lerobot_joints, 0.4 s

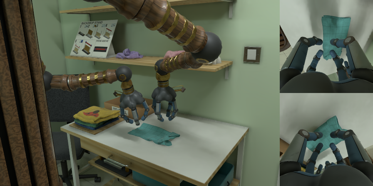R joints 28 63 -103 81 61 -73 -119, 700 -66 118, 7 0 -100, -100 -2 -7, 42, tips 0 -30 179, 31 0 179, 0 31 179, -31 0 179. L joints 48 33 -101 108 17 -90 -78, 582 41 118, 31 0 -95, 70 68 23, 42, tips 0 31 179, 31 0 179, 0 -31 179, -31 0 179. Torso joints 522. Base. Camera -357 -725 617, 76 59 -28, 61 -79 -4
{"right_j1.pos": 27.6, "right_j2.pos": 63.5, "right_j3.pos": -103.3, "right_j4.pos": 81.5, "right_j5.pos": 60.8, "right_j6.pos": -72.5, "right_j7.pos": -119.5, "right_grip.pos": 22, "right_thumb_x.pos": 0.0, "right_thumb_y.pos": -30.5, "right_thumb_z.pos": 179.1, "right_index_x.pos": 31.3, "right_index_y.pos": 0.1, "right_index_z.pos": 178.9, "right_middle_x.pos": -0.3, "right_middle_y.pos": 31.3, "right_middle_z.pos": 179.1, "right_ring_x.pos": -31.4, "right_ring_y.pos": -0.2, "right_ring_z.pos": 178.7, "left_j1.pos": 48.1, "left_j2.pos": 32.8, "left_j3.pos": -100.8, "left_j4.pos": 107.5, "left_j5.pos": 16.8, "left_j6.pos": -90.0, "left_j7.pos": -78.0, "left_grip.pos": 22, "left_thumb_x.pos": 0.0, "left_thumb_y.pos": 31.0, "left_thumb_z.pos": 179.0, "left_index_x.pos": 30.7, "left_index_y.pos": 0.0, "left_index_z.pos": 179.0, "left_middle_x.pos": 0.0, "left_middle_y.pos": -30.8, "left_middle_z.pos": 178.6, "left_ring_x.pos": -31.4, "left_ring_y.pos": -0.1, "left_ring_z.pos": 178.7, "t1.pos": 521.9, "forward.pos": 0.0, "left.pos": 0.0, "turn_left.pos": 0.0}

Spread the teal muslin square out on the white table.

{"right_j1.pos": 26.3, "right_j2.pos": 63.5, "right_j3.pos": -102.2, "right_j4.pos": 79.2, "right_j5.pos": 62.1, "right_j6.pos": -72.8, "right_j7.pos": -120.0, "right_grip.pos": 22, "right_thumb_x.pos": 0.0, "right_thumb_y.pos": -30.4, "right_thumb_z.pos": 179.2, "right_index_x.pos": 31.2, "right_index_y.pos": 0.1, "right_index_z.pos": 178.9, "right_middle_x.pos": -0.3, "right_middle_y.pos": 31.2, "right_middle_z.pos": 179.1, "right_ring_x.pos": -31.6, "right_ring_y.pos": -0.2, "right_ring_z.pos": 178.7, "left_j1.pos": 46.7, "left_j2.pos": 32.0, "left_j3.pos": -99.1, "left_j4.pos": 106.9, "left_j5.pos": 17.1, "left_j6.pos": -90.8, "left_j7.pos": -76.7, "left_grip.pos": 22, "left_thumb_x.pos": 0.0, "left_thumb_y.pos": 31.2, "left_thumb_z.pos": 179.0, "left_index_x.pos": 31.3, "left_index_y.pos": 0.0, "left_index_z.pos": 179.0, "left_middle_x.pos": 0.0, "left_middle_y.pos": -31.4, "left_middle_z.pos": 178.6, "left_ring_x.pos": -31.2, "left_ring_y.pos": -0.1, "left_ring_z.pos": 178.7, "t1.pos": 521.9, "forward.pos": 0.0, "left.pos": 0.0, "turn_left.pos": 0.0}
